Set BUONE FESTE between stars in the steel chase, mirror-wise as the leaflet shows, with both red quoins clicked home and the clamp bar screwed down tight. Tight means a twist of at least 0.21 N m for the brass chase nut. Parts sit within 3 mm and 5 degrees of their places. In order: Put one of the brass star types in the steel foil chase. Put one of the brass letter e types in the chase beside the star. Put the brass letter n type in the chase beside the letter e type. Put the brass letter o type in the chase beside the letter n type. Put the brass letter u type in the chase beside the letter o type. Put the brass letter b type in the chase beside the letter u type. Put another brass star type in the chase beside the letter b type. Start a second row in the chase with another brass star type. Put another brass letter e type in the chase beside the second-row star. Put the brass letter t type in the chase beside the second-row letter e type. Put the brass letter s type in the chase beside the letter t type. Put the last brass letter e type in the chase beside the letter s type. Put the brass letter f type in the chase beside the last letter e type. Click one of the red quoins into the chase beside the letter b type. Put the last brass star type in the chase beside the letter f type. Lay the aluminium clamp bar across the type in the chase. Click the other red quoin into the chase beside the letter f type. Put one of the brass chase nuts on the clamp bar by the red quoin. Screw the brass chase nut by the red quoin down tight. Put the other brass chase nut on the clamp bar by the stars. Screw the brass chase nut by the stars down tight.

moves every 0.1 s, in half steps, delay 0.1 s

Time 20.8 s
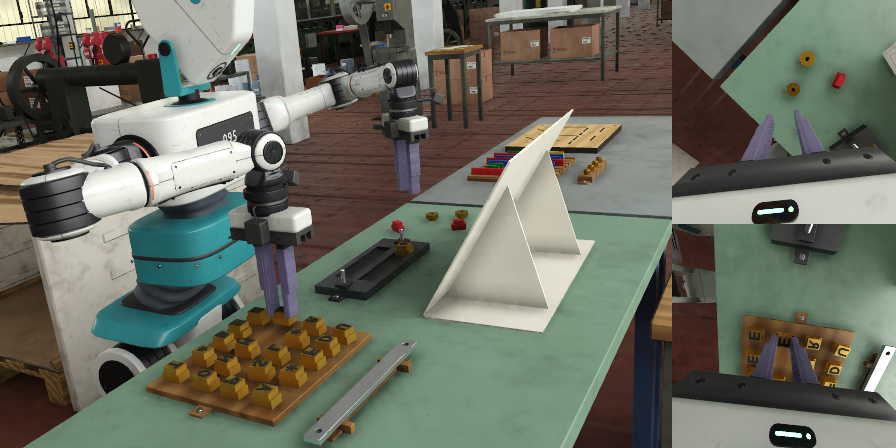C517 R467616519500600499585500448024e407553474 L532610654500600501543501410038e497557718

R543452556e571464520
R558472578e596464534
R568490591e605472543
R571500594502500499500
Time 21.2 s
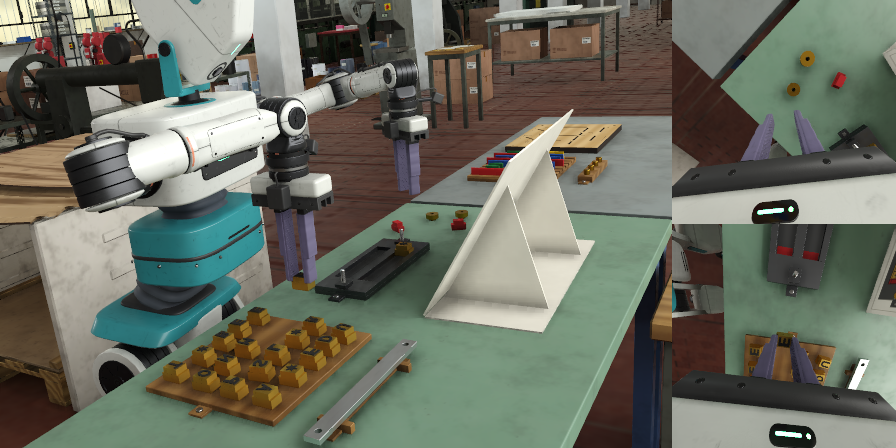C517 R479610535499600499585500448024e427546482 L532611654500600501543501410038e497557718

R571502594
R572500596
R572500596
R571500594
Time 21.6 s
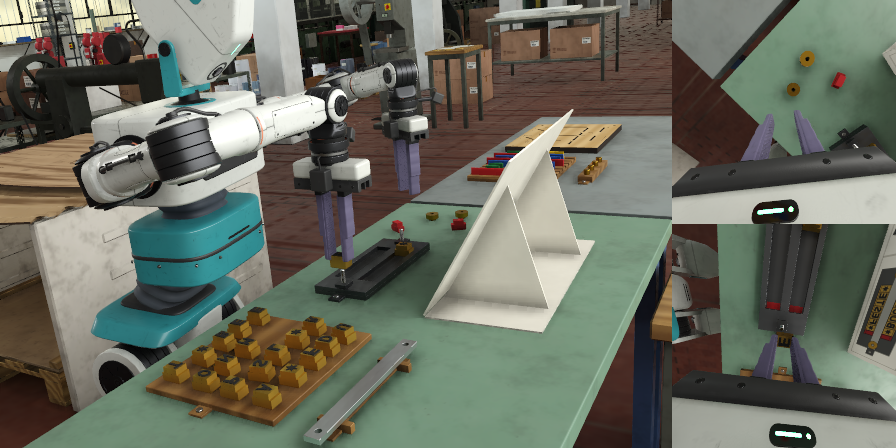C517 R495610556499600499585501448024e449544497 L532610654500600501543501410038e497557718

R573500593
R574500595
R571502594e553498597
R565516584
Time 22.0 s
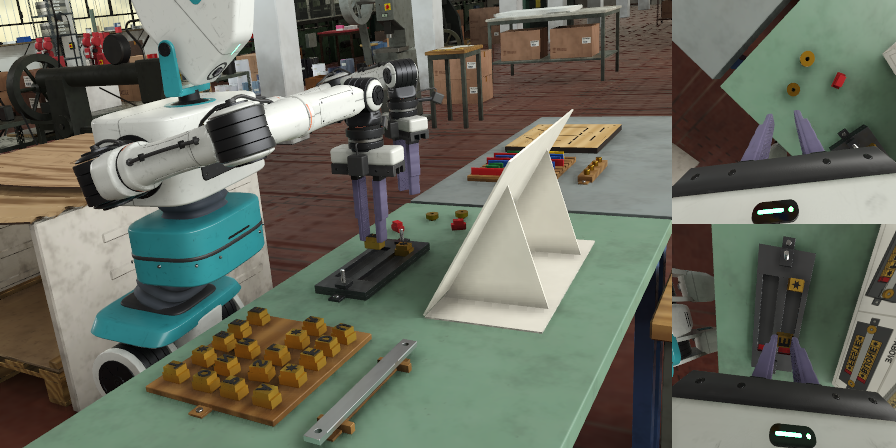C517 R509610574499600500585501448024e461544513 L532611654500600501543501410038e497557718

R554530568
R533540538
R513540510
R504526498
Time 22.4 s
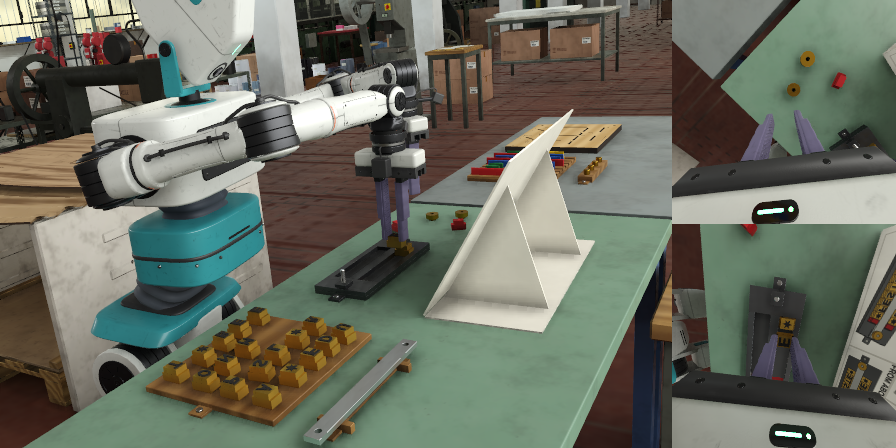C517 R518617586499600499585500448024e469547530 L532611654500600501543501410038e497557718

R501510497
hold
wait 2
R501502502
R502506504
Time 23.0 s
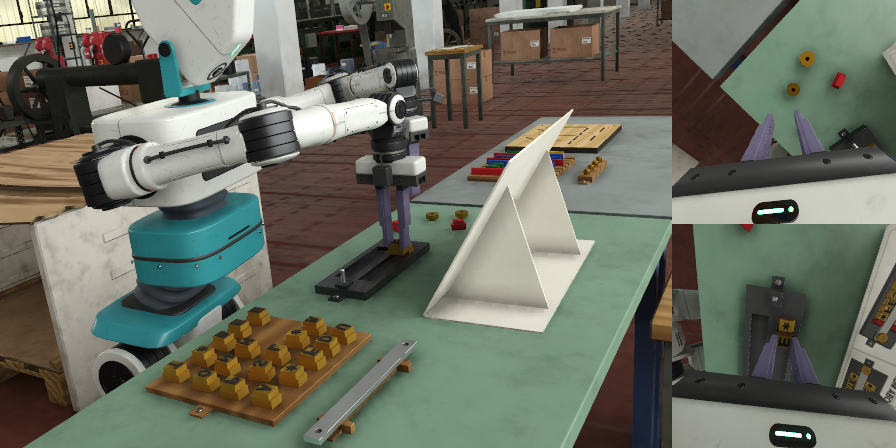C517 R518619586500600500585500448024e469549530 L532610654500600501543501410038e497557718

R502514506
R502518504
R501512502
hold
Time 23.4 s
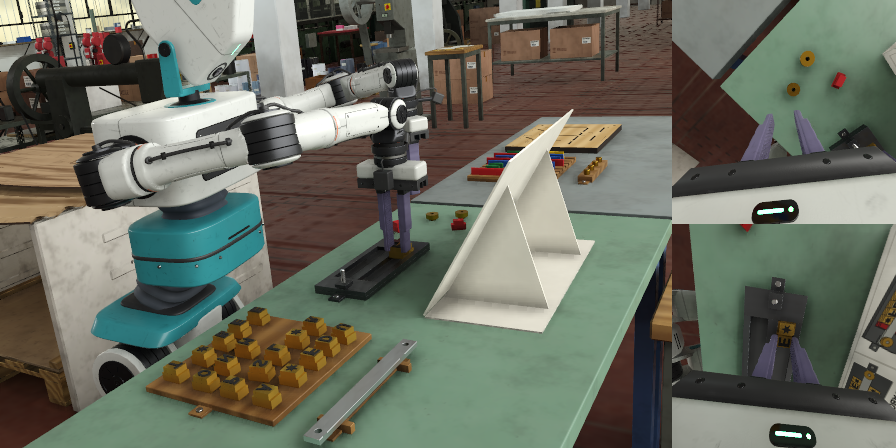C517 R519622587500600500585500448024e470550530 L532611654500600501543501410038e497557718

hold
R500502500500500500514
R500502500500500500509
hold
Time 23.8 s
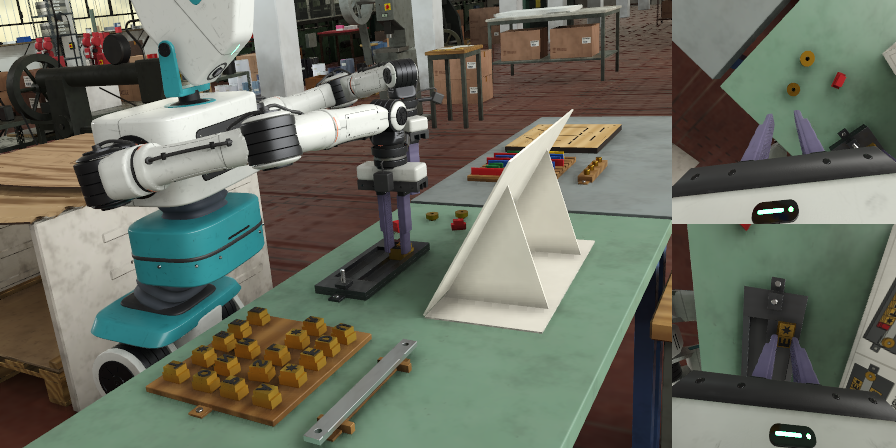C517 R519622587500600500585500448028e470551531 L532610654500600501543501410038e497557718

hold
hold
hold
R500484500
R499460498
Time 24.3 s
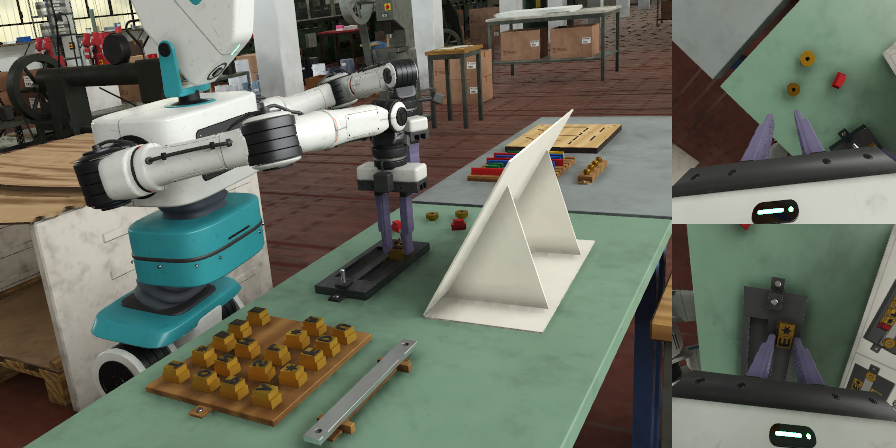C517 R519622587500600500585500448033e470550531 L532611654500600501543501410038e497557718

R486450476
R460462439
R440478412502502499500
R431492401
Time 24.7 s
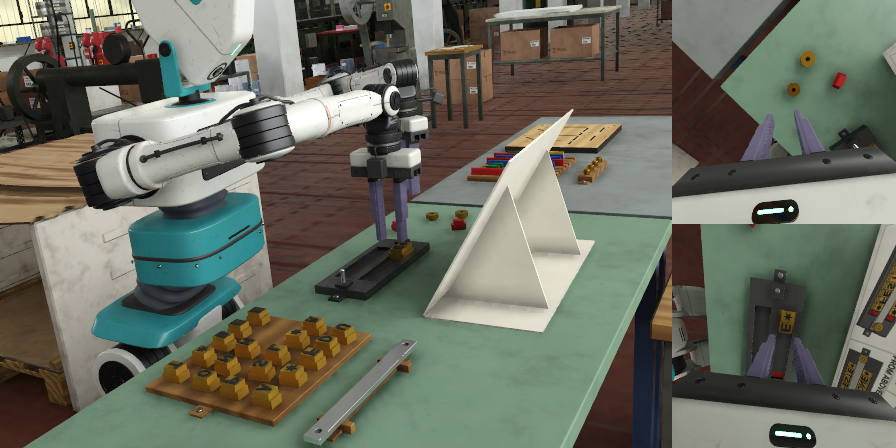C517 R515614581500600500585499448033e466546523 L532611654500600500543500410038e497557718

R430498399499502503500
R429500397499504503500
R429502397
R427502398e410498418
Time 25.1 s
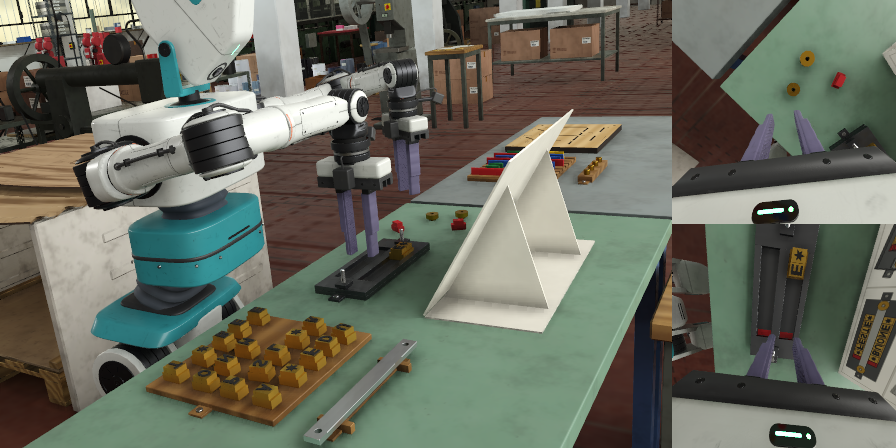C517 R497613556502600500584499446033e447546495 L532611654500600500543500410038e497557718

R427500398499502503500e405504427
R427500398e400512435
R429502397499502503500e392516443
R429502397499502503500e388518453
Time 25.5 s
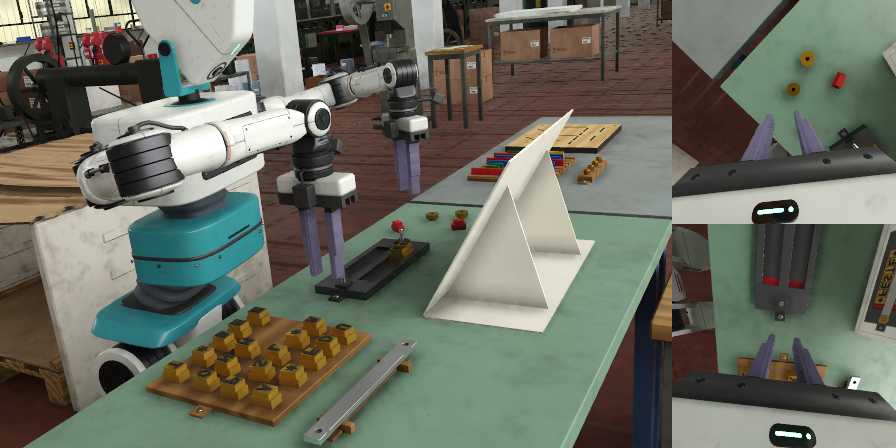C517 R483613536502600500583499445033e430547483 L532611654500600500543500410038e497557718

R429500397499502503500
R429500397499502503500
R429502397499502503500
R429502395499502503500
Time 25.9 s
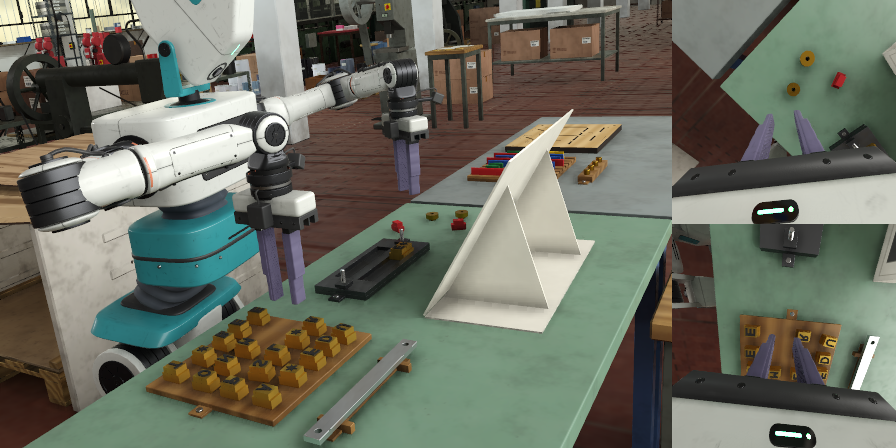C517 R468613514501600501582499443033e403552474 L532610654500600500543500410038e497557718

R429500397498502501500
R432500403498502501500
R446510421499502503500
R467524453
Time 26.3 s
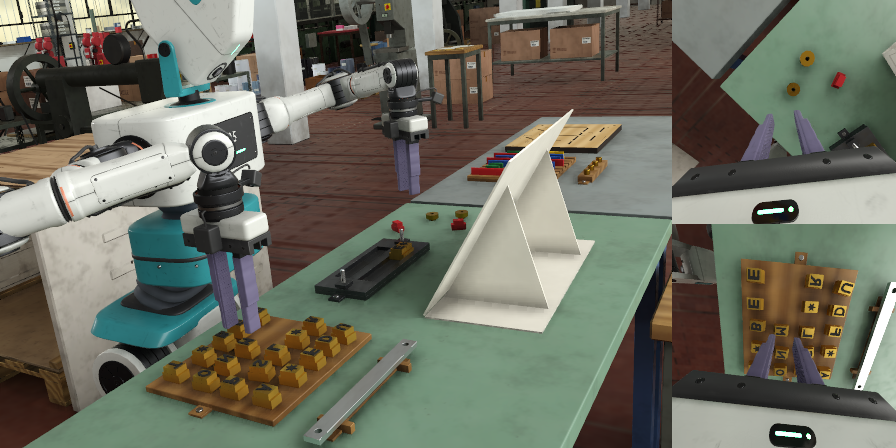C517 R452613492502600500582499442033e379559475 L532610654500600500543500410038e497557718

R486526478
R497514493
hold
hold
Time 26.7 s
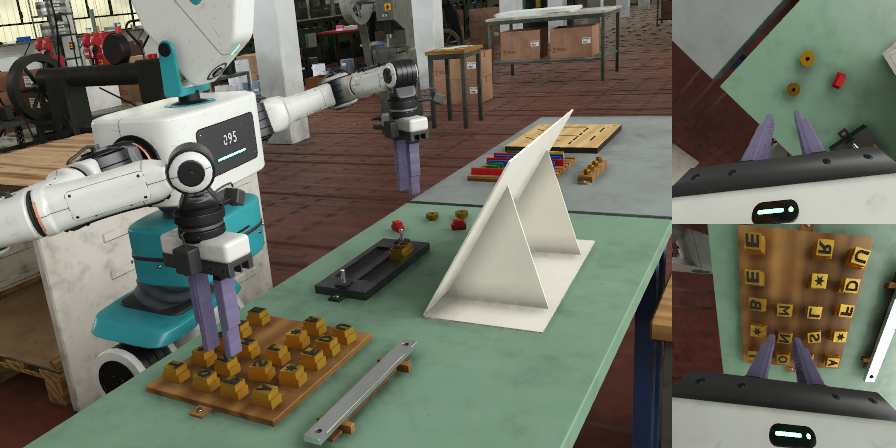C517 R448617486501600500581500442033e374561476 L532610654500600501543501410038e497557718

R500520500498502501500
R499536498498502501482
R499526498
R500508500
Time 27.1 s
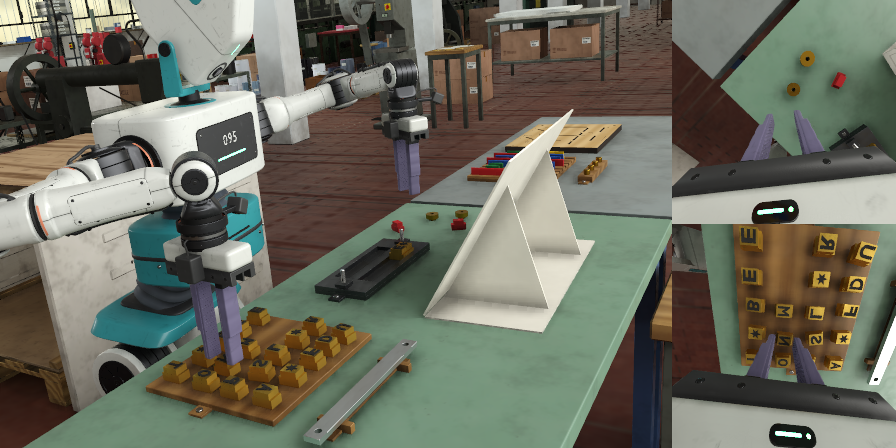C517 R447622485500600499581500441032e373562476 L532611654500600501543501410038e497557718

hold
R500498500
R500474500
R504448505
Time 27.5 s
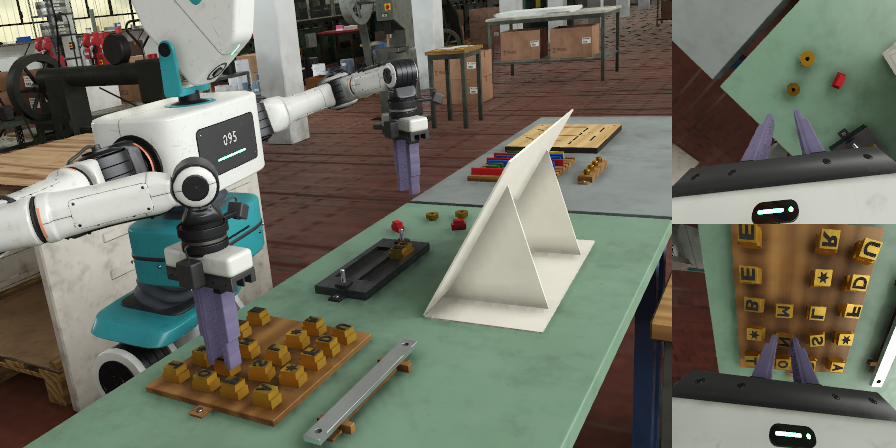C517 R447620485500600500581500441024e374561476 L532611653500600501543501410038e497557718

R522442532
R544452564500498500500e564468488
R559474586
R568490595500498500500
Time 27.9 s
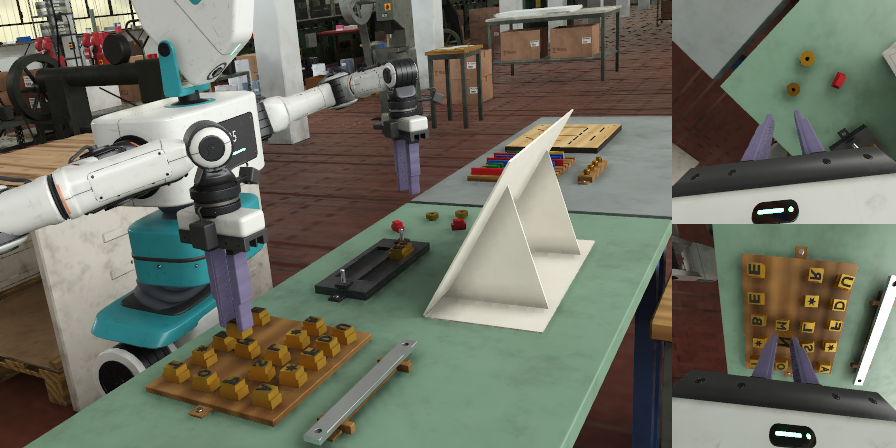C517 R454610495500600499581499442024e381558475 L532610654500600501543501410038e497557718

R570500601
R571500603502496499500e613466512
R571500603
R573500602
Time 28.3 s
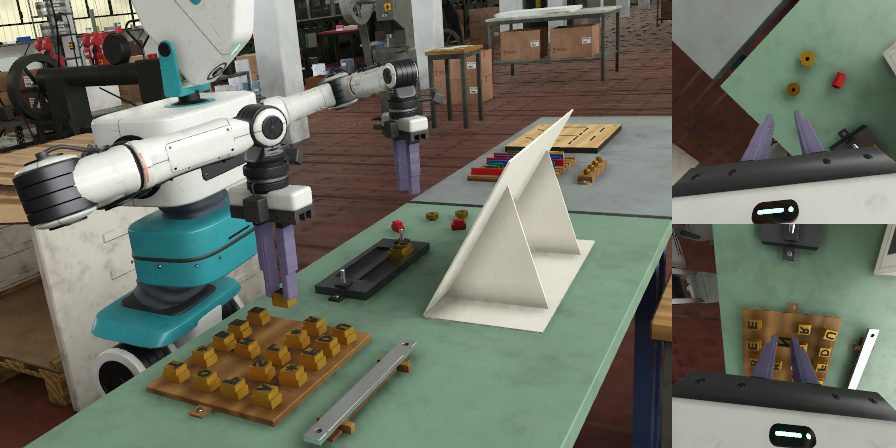C517 R470610517499600499582500443024e406550475 L532611654500600501543501410038e497557718

R573500602501498497500
R571500603503496497500
R571500603e604484563
R573500602502498499500e599484572
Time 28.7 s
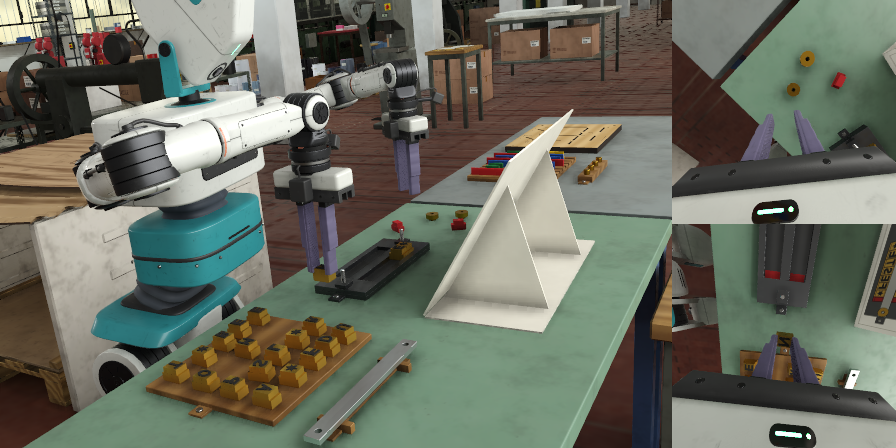C517 R487610542500600499583500445024e437544488 L532610654500600501543501410038e497557718

R573500602e590488577
R573500602501498497500
R573500602501496497500
R572502600
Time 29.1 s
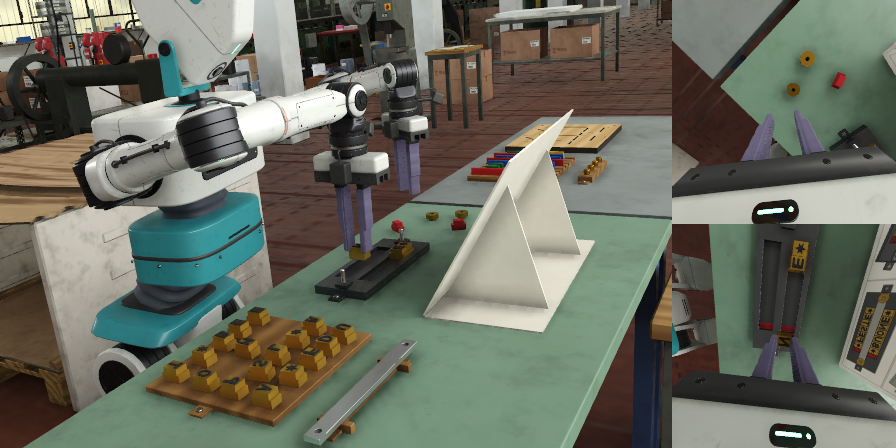C517 R501610562499600499584500446024e453543502 L532610654500600501543501410038e497557718

R567514594503498497500
R559528580
R536538546501498497500
R514542514
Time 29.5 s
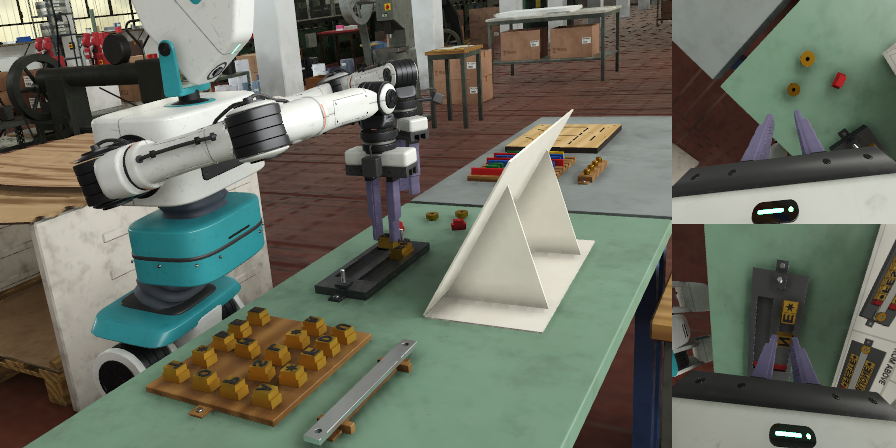C517 R514614581499600500585500448024e466545522 L532611654500600501543501410038e497557718

R504528498
R501510497
hold
hold
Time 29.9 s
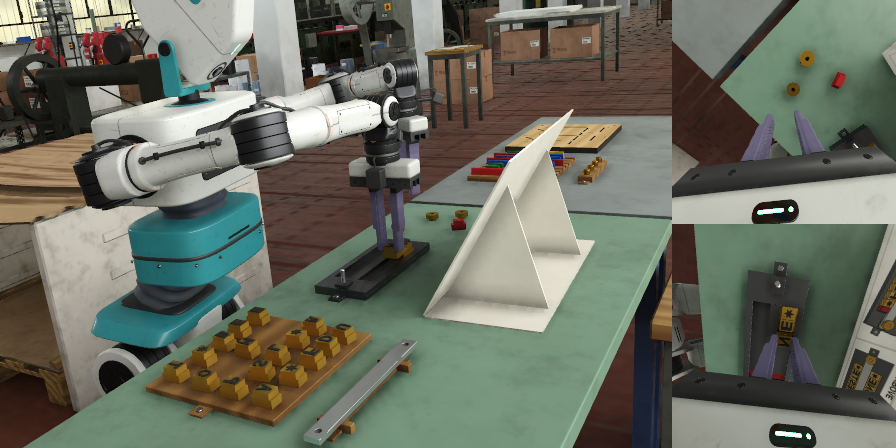C517 R515619581500600500585500448024e467548524 L532611654500600501543501410038e497557718

hold
R501504502
R503508503500502500500
R503514503
R502518504
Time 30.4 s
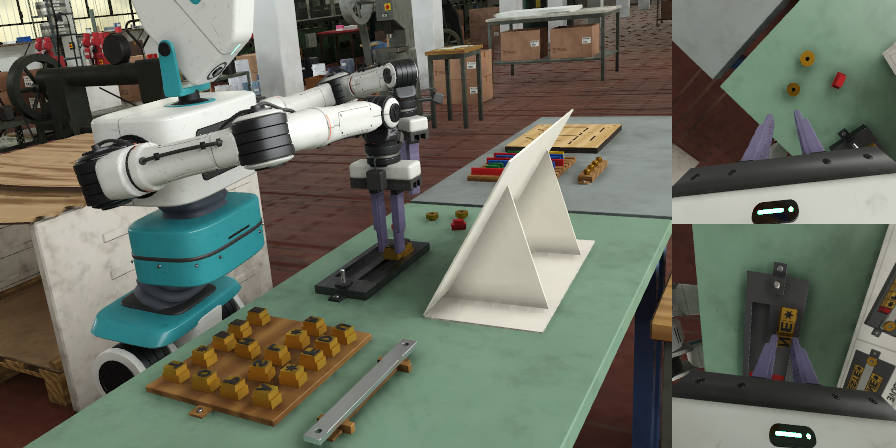C517 R516620582500600500585500447024e468549524 L532611654500600501543501410038e497557718

R501512502
hold
hold
R501504502500500500514
R501504502500500500509
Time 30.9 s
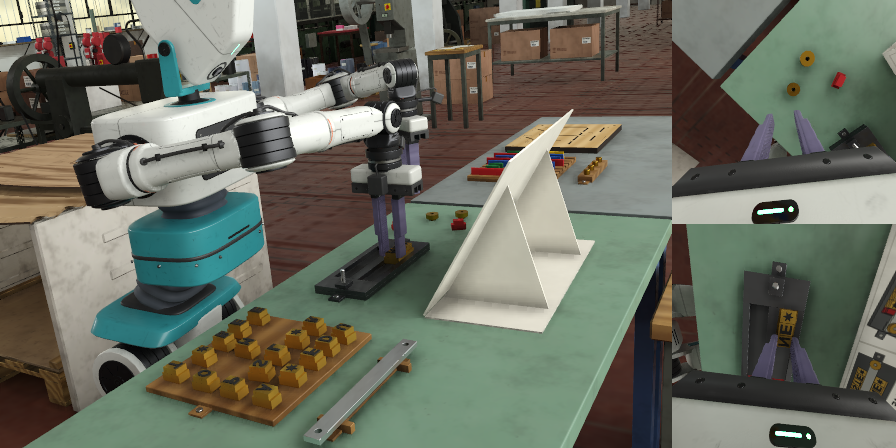C517 R516622582500600500585500447024e468550525 L532610654500600501543501410038e497557718

hold
hold
R500500500
hold
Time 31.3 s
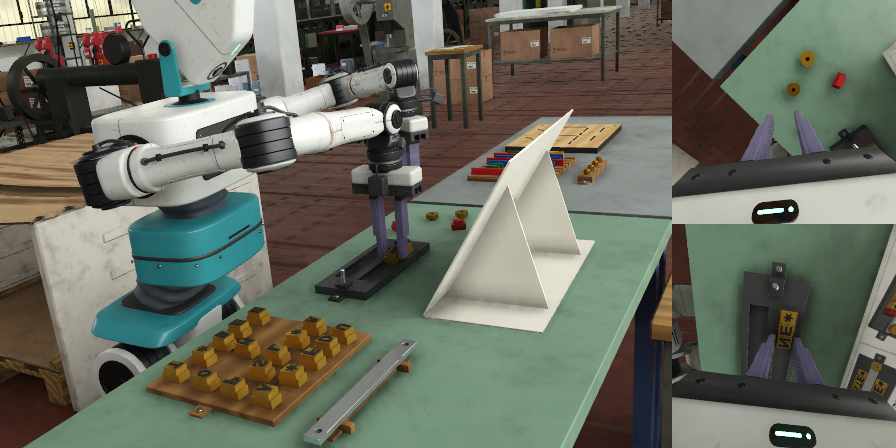C517 R516623582500600500585500447033e468550525 L532611654500600501543501410038e497557718

R499484498
R498458496
R482448473
R456462436
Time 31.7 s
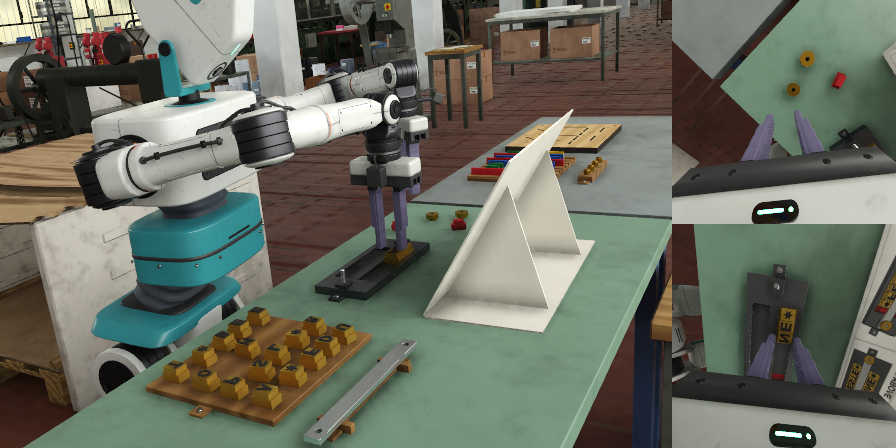C517 R514615580500600500585499447033e466547522 L532611654500600500543501410038e497557718

R438480407
R430492395500498500500e434490398
R428498394e422492400
R426502394
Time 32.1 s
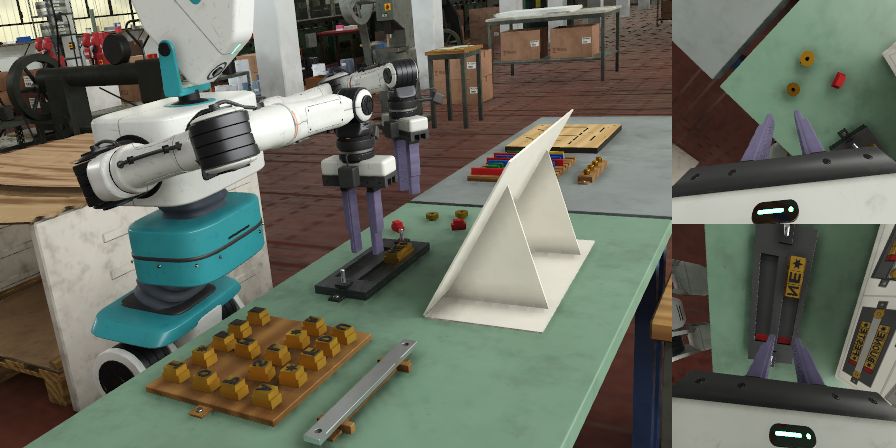C517 R501613561502600500585498448033e456544505 L532611654500600500543501410038e497557718

R425502392
R427500392
R427500392
R426500394499498503500
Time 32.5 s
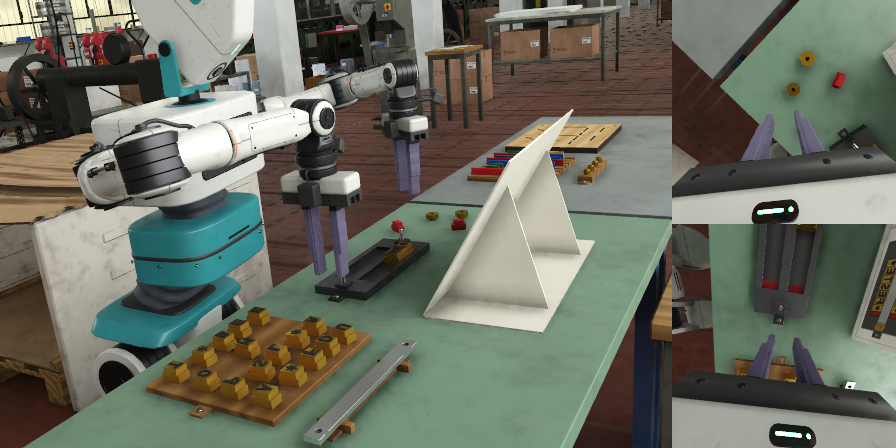C517 R483613535502600500585499448033e428547482 L532611654500600500543500410038e497557718

R426500394
R427502392e380516467
R427502392
R427500392
